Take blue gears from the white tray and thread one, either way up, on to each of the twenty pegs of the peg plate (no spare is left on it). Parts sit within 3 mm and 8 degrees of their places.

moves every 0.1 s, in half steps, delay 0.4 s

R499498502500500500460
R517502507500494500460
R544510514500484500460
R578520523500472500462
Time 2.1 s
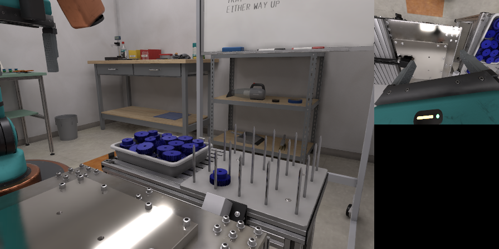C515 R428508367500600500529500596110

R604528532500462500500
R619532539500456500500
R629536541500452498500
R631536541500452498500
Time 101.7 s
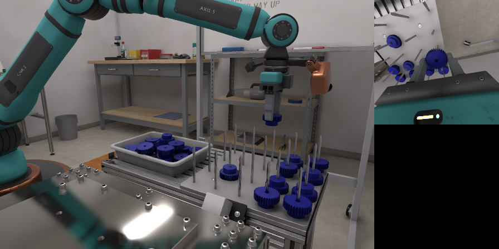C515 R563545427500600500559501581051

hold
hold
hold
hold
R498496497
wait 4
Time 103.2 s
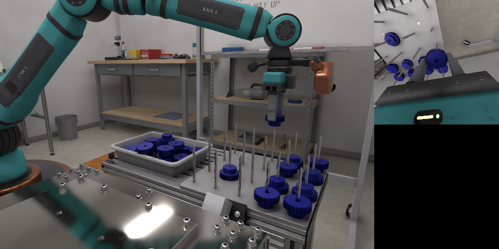C515 R564545426500600500559500581051

R497570500
R497586500
R499588498
R497582500
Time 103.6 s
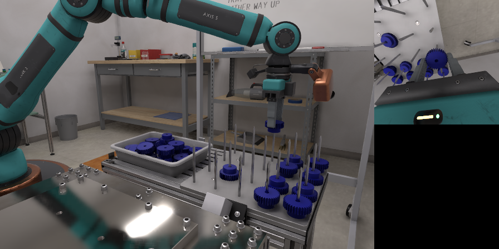C515 R564550426500600500559500581051

R497562500
R497542500502500499514
R497522500502500499508
R499508498500500500500
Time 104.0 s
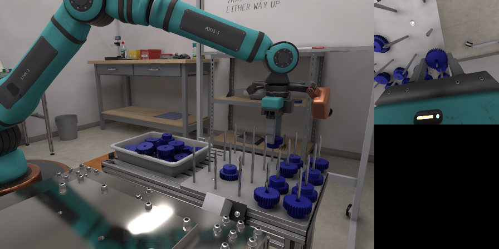C515 R564563426500600500559500581051

hold
hold
hold
hold
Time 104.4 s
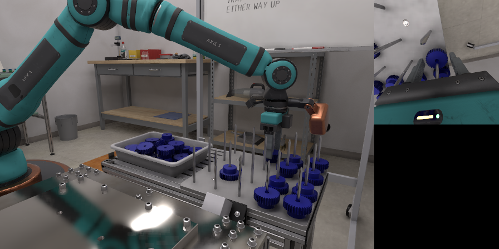C515 R564572426500600500559500581059

hold
R498468501
R498434501
R497394500
R491376502500500500486
R462382513
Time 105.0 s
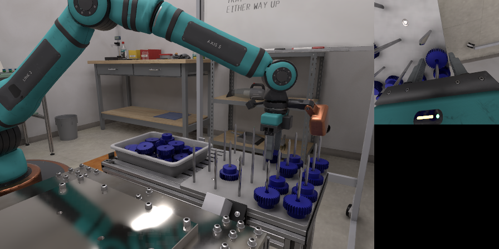C515 R564573426500600500559500581059

R428406528
R395440542
R375468549
R367488552
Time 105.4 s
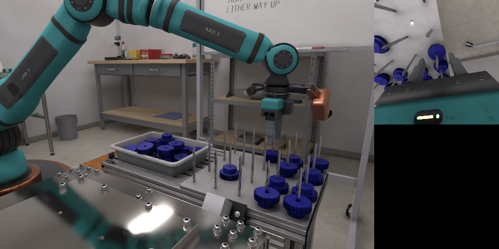C515 R564559426500600500559500581048

R363496553
R363500553
R363502553
R364506555
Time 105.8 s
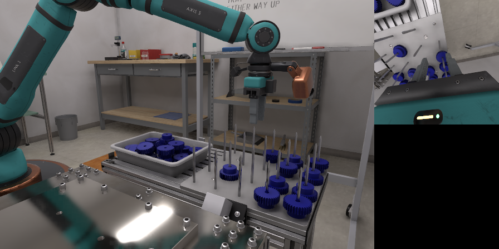C515 R550548432500600500559500581045

R364508555
R366510554
R365510552
R366512553
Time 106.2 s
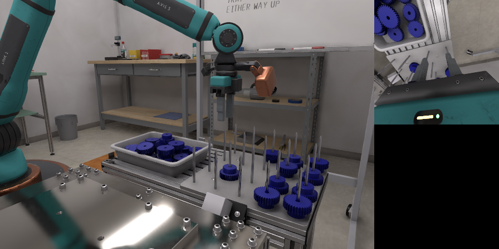C515 R528548440500600500559500581045

R369512551
R389510544
R413508534
R447504519
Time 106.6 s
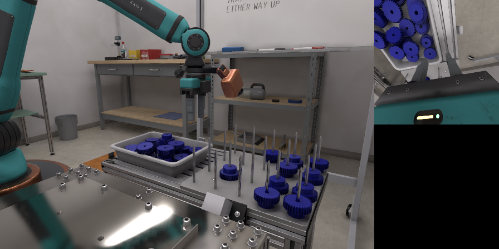C515 R506550449500600500559500581045

hold
R490498503
hold
hold
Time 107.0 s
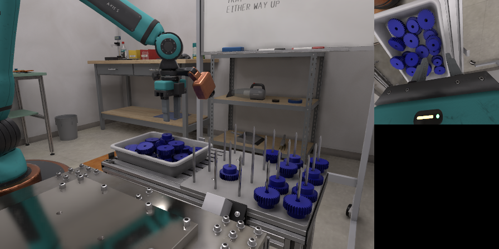C515 R487552457500600499559500581045

hold
hold
R497526500
R497552500
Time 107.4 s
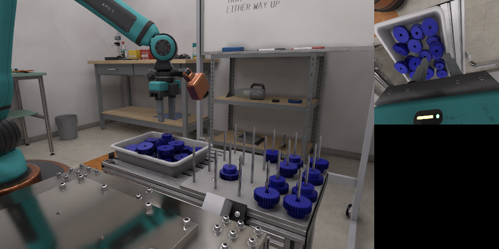C515 R483552458500600500559500581045

R498568501
R500564500
R497552500
R497540500500500497500
R497522500
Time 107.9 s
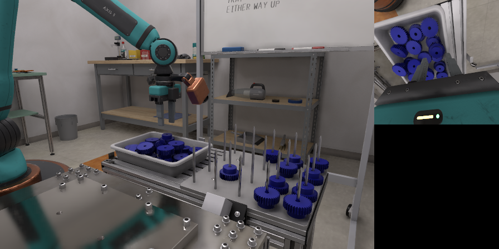C515 R483557458499600500559501581045

hold
hold
R500498500500500500482
R500498500
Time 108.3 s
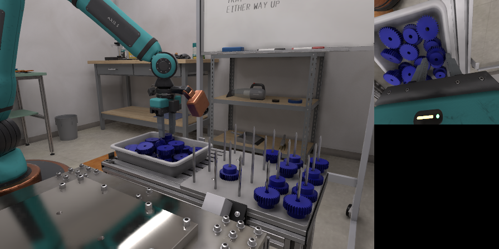C515 R483566458500600500559500581045

hold
hold
R499496498
R499478498
